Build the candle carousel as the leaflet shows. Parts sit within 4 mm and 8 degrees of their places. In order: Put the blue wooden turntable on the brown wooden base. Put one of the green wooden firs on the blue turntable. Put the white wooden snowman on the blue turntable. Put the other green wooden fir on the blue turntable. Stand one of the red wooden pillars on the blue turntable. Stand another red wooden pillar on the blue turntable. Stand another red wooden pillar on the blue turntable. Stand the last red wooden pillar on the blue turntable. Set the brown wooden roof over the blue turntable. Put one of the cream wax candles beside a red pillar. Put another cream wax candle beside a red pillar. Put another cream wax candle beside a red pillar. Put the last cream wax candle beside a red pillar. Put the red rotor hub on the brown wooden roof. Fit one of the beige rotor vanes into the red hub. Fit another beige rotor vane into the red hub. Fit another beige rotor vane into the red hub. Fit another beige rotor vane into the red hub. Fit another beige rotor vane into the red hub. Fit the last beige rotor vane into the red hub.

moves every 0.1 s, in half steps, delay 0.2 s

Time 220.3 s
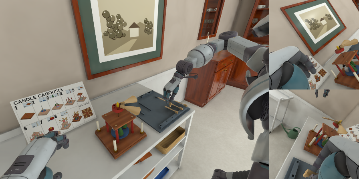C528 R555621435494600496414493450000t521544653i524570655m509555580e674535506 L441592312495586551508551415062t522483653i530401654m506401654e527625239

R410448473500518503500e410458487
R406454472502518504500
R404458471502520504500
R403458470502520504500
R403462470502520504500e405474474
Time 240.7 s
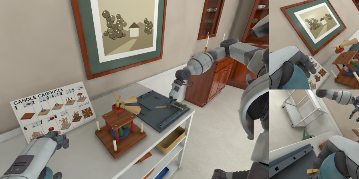C528 R560640448469594510455495411000t521543653i524570655m509556579e683549506 L440592312495586551508551414062t522483653i530401654m506401654e527625240

R492488507483518470500
R494490508482518471500
R493486510482516474500
R496492509480516473500
R493492510479516474500
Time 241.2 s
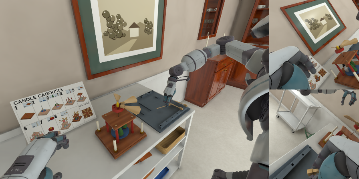C528 R559637449495600498440495420000t521543653i524570655m509556579e674545507 L440592312495586551508551415062t522483653i530401654m506401654e527625239

R493492510476518475500e477502500
R494494511476518475500
R495494514478516476500
R496498515477516478500
R495498516474518478500
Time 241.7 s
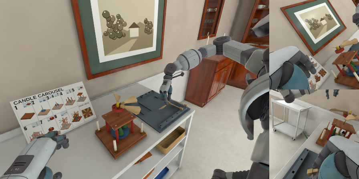C528 R559634451517596477428496431000t521543653i524570655m509556579e669546507 L440592312495586551508551415062t522483653i530401654m506401654e527625240

R495500516474518478500
R496502515474516478500
R496504515474516481500
R498506516473518482500e506552499
R500508517470518483500e514562498
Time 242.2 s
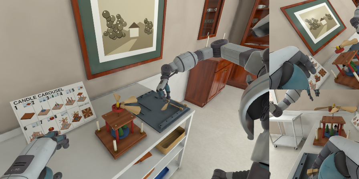C528 R558633454530583452418497443000t521543653i524570655m509556579e666552508 L440592312495586551508551415062t522483653i530401654m506401654e527625240

R500510517470518483500e515562496
R498508519471518486500e514558495
R498508516471518486500e515558494
R500510517470518487500e516558492
R501512516470518487500e517558490
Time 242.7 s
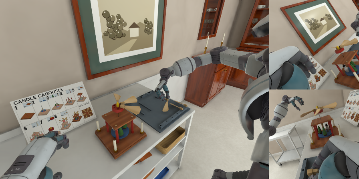C528 R558634457531562428409498458000t521543653i524570655m509556579e669566507 L440592312495586551508551415062t522483653i530401654m506401654e527625239

R501514516468518489500e520560487
R501514516467518490500e519562484
R501516516472516491500e515552486
R502520511478512493500e511544488
R500516507488508496500e506532492
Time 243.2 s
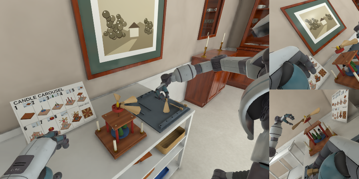C528 R557636461524536410404498474000t521543653i524570655m509556579e673581504 L440592312495586551508551415062t522483653i530401654m506401654e527625240

R500508503494502498500
hold
R498500499500500500500
hold
R500500500
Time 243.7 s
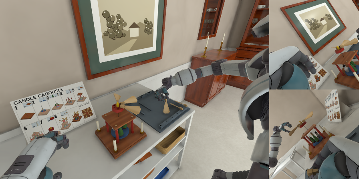C528 R557638462520525405402499479000t521543653i524570655m509556579e675588502 L440592312495586551508551415062t522483653i530401654m506401654e527625239

R500502503500502500500
R500502507500506500500
R500504510500510500500e518508496
R502504511e516512495
R500504510e506514495
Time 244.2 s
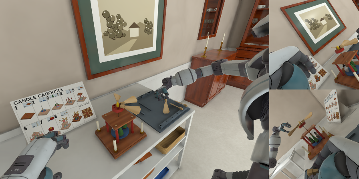C528 R557639463518525405402499481000t521543653i524570655m509556579e676588502 L440592312495586551508551415062t522483653i530401654m506401654e527625239

R496502512e498512496
R496502512e498510496
R497502510e498510496
R498504509e498512496
R497504510e498512496
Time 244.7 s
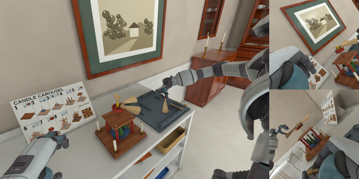C528 R556639466515525404401499484000t521543653i524570655m509556579e677591501 L440592312495586551508551415062t522483653i530401654m506401654e527625239

R497504510e498512496
R497504510502500501500e500508497
R497504510506500502500e501506498
R497504510509500502500e504502498
R497502510510500503500e504500498
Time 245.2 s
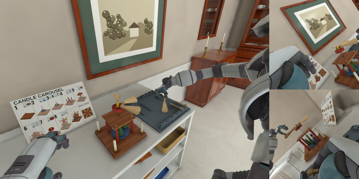C528 R556640469515526405401499484000t521543653i524570655m509556579e677594500 L440592312495586551508551415062t522483653i530401654m506401654e527625240

R497502510515500504500e506498499
R498502509515500504500e508500499
R498502509515500504500e508504499
R498502509518500503500e508504499
R498504509518500503500
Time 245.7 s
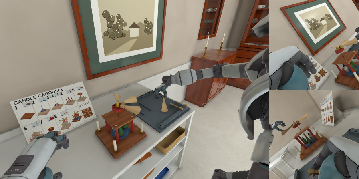C528 R555642471514536408401498484000t521543652i524570655m509556579e677594500 L440592312495586551508551415062t522483653i530401654m506401654e527625240

R498502509518500503500
R498504509518500503500
R497502508518500503500
R497504508519500504500
R498504509519500504500
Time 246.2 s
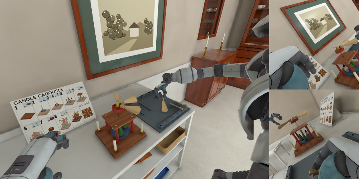C528 R555643474513550414401498484000t521543652i524570655m509556579e679593500 L440592312495586551508551415062t522483653i530401654m506401654e527625239

R500504507519500504500
R498504506519500504500
R498504506519500504500
R498504506519500504500t503512497
R498504506520500503500
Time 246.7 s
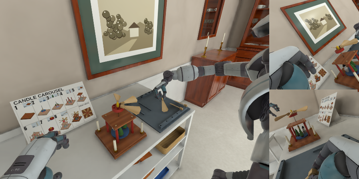C528 R554645476511564424401497483000t521543652i524570655m509556579e681590501 L440592312495586551508551415062t522483653i530401654m506401654e527625239

R498506506522500504500
R499506504521500506500
R499508504519500504500
R500508503519500504500e508482503
R499508504521500506500
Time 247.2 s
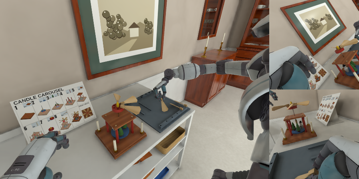C528 R553647478508577437402496483000t522543653i524570655m509556579e683587502 L440592312495586551508551415062t522483653i530401654m506401654e527625239

R499506504521500506500
R500508503522500504500
R500508500522500504500
R499508502521500506500
R500508503519500504500
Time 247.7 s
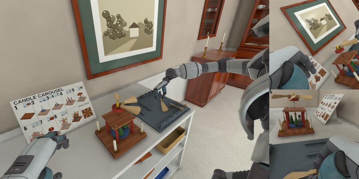C528 R553649480505588452402496482000t522543653i524570655m509556579e686583502 L440592312495586551508551415062t522483653i530401654m506401654e527625240

R500508503519500504500
R500510500522500504500
R501510498522500504500
R500510500522500504500
R499510502524500505500
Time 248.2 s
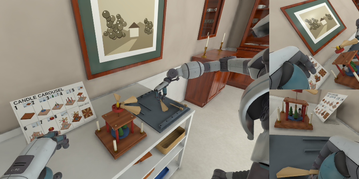C528 R553652481502595469402495481000t522543653i524570655m509556579e688581502 L440592312495586551508551415062t522483653i530401654m506401654e527625240

R499506502519500504500
hold
hold
hold
R500506500
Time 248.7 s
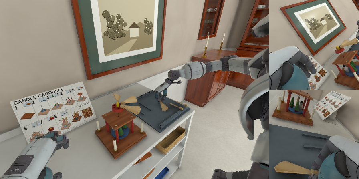C528 R553654482498599485402495480000t522543653i524570655m509556579e690579502 L440592312495586551508551415062t522483653i530401654m506401654e527625240

R500510500
R500510500
R500510500
R500508500
R500506500t501509498i501490497
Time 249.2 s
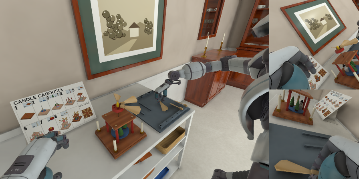C528 R553655482498599485402495480000t522543653i524570655m509556579e689580502 L440592312495586551508551415062t522483653i530401654m506401654e527625240

Rt500503499i500497499
Rt500499500i500501500
hold
Ri500501500
Rt500499500i500501500
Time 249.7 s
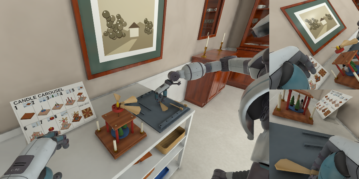C528 R553656482498599485402495480002t522542653i524571655m509556579e689580502 L440592312495586551508551415062t522483653i530401654m506401654e527625239

Rt501497500i500503500
Rt500493500i499509500m500499503
Ri499508500m500497505
Rt499497500i499505500m500499510
hold
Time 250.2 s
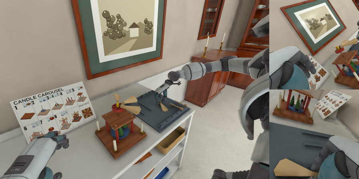C528 R553656482498599485402495480009t522537653i524577655m509555580e689580502 L440592312495586551508551415062t522483653i530401654m506401654e527625240

Rm500501506
Rt500499500i500501500
R500488500i499502500m499500503e500488503
R501476498
R504460501501498506500t500499500i500501500m500500502
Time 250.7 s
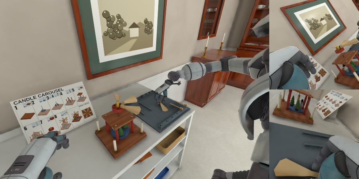C528 R553656482498599485402495480012t521535653i523581655m509554590e689580502 L440592312495586551508551415062t522483653i530401654m506401654e527625240

R510458503499498514500
R518464506498496523500m500500501
R524480505494494531500
R525488506494494535500
R525492506492494537500
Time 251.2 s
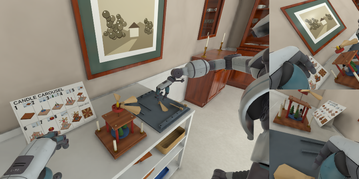C528 R555647483487598484404484478014t521534653i523582655m509554593e696577501 L440592312495586551508551415062t522483653i530401654m506401654e527625240

R527492508492494537500
R526496509494496535500e551516476
R521504508494496528500e534518481
R515512506496498519500
R508512503497498510500
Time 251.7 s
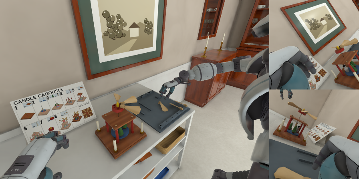C528 R560644484458588478415454475014t521534653i523582655m508554593e711579495 L440592312495586551508551415062t522483653i530401654m506401654e527625240

hold
R498500499499500502500
hold
hold
R490506497501498496500t500501500i500499500
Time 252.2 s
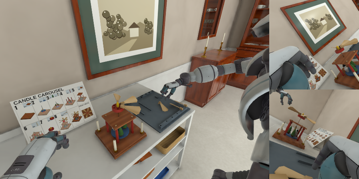C528 R562646485453585476419447475014t521534653i523582655m508554593e714582493 L440592312495586551508551415062t522483653i530401654m506401654e527625240

R478514493503496490500
R468528489504496485500
R468538489504496485500
R475538486503496490500
R486528492501498496500
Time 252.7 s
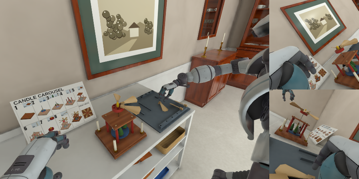C528 R557650483460588476416454472013t521535653i523581655m508554593e709583495 L440592312495586551508551414062t522483653i530401654m506401654e527625239

R495516496
hold
hold
Rt500501500i500498500
Rt500504500i500494500
hold
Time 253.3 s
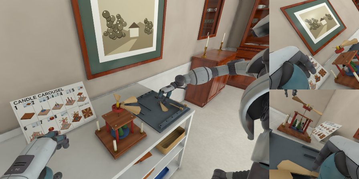C528 R555655481463590476415457471012t521535653i523581655m508554593e703586496 L440592312495586551508551415062t522483653i530401654m506401654e527625240

Rt500504500i501494500
Rt500504500i501494500
Ri501494500
Rt500504500i501494500
Rt500499500i500498499
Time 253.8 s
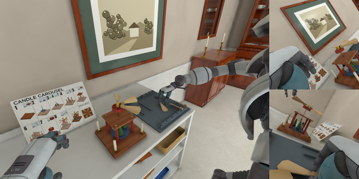C528 R555655481463590476415457471003t521541653i524573655m508554593e703586496 L440592312495586551508551415062t522483653i530401654m506401654e527625240

Rt501504499i501494498m500500499
Rt501510497i501489496m500500496
Rt501515495i502486495
Rt501514496m500500496
Rm500500496
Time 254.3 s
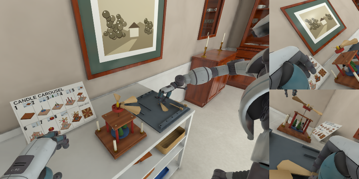C528 R555655481463590476415457471000t521542653i524570655m508554590e703586496 L440592312495586551508551415062t522483653i530401654m506401654e527625240

Rm500500496
Rm500500496
R500498500m500500496
R500486500
R500472500t502513496m500500496
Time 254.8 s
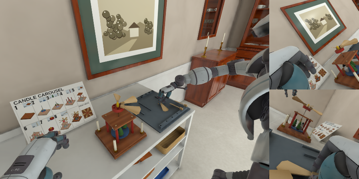C528 R555655481463590476415457471000t521543653i524570655m508554584e703586496 L440592312495586551508551415062t522483653i530401654m506401654e527625240

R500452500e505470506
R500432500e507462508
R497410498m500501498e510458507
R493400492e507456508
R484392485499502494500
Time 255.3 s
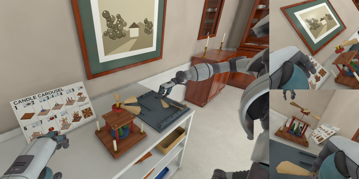C528 R555643481463590476415457471000t521543653i524570655m509555580e705581497 L440592312495586551508551415062t522483653i530401654m506401654e527625239

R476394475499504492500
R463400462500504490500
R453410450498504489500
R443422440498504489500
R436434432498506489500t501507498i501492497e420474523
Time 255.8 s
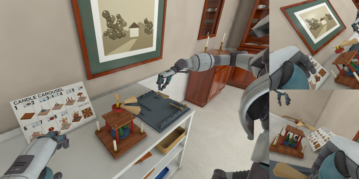C528 R549617475468592477411462473000t522548651i525564653m509555579e702570500 L441592312495586551508551415062t522483653i530401654m506401654e527625239

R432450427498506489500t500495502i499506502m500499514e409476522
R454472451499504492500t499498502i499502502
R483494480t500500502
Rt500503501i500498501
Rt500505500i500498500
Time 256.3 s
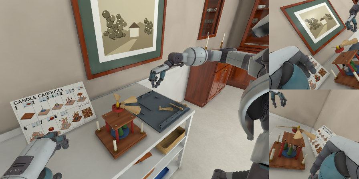C528 R535604460476594477407471477000t521545653i525567655m509554591e683565506 L440593311495586551508551414062t522483653i530401654m506401654e527625239

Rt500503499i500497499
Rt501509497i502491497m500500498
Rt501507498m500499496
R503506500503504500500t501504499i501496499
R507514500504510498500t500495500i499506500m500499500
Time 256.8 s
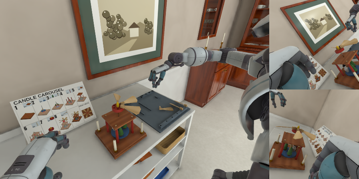C528 R535604460475594477407470477000t522549653i525565655m509554592e683565506 L440592312495586551508551415062t522483653i530401654m506401654e527625240

R510524500507520498500t500487500i497517501m500501503
R510532500511530498500t500485500i498514499m500501504
R508532496514534498500t500489500i498512500
R508528496514534495500
R505528496514536495500
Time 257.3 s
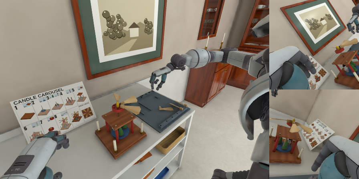C528 R537610461474596487404473491009t522537653i523578655m509554592e685565505 L440592312495586551508551415062t522483653i530401654m506401654e527625240

R504526498514536495500e472518501
R502526497514536495500i500501500e463518502
R502524497513534492500
R502524497512534491500
R502526497513536490500
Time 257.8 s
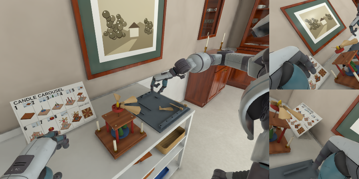C528 R538617461477597506405476520014t522534653i523582655m509555593e680569506 L440592312495586551508551415062t522483653i530401654m506401654e527625239

R501524498513536490500
R501524498513536490500
R501526498512536487500e417514498
R502526497511534486500
R501524498509534484500
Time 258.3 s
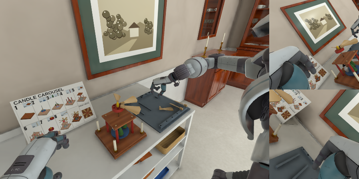C528 R539623461489597521414480547014t522534653i523582655m509555593e665576506 L440592312495586551508551414062t522483653i530401654m506401654e527625239

R501526498509536484500
R500526500509536484500
R500526500508534483500
R500526500505534484500e426516479
R501528498505536484500e425492484
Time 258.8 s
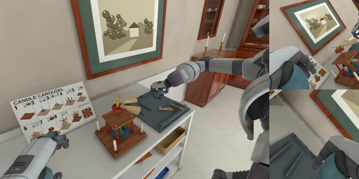C528 R540629462508596528431485571014t522534653i523582655m509555593e645581503 L440592312495586551508551414062t522483653i530401654m506401654e527625239

R501526498505534484500e418440489
R500526500503532482500e414400491
R502524504503534482500e415392486
R504528505502536481500e421416478
R504528505500536483500e432442474
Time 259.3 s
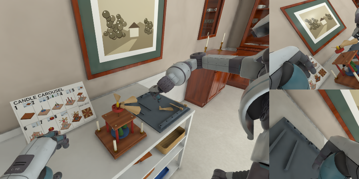C528 R541636461528592526454490588014t522534653i523582655m509555593e625572500 L440592312495586551508551414062t522483653i530401654m506401654e527625239

R504530505498536483500e440458473
R505534506498534483500e448470476
R505536506498534483500e455488476
R509534504498526489500e469498482
R510526503499514494500e484492491
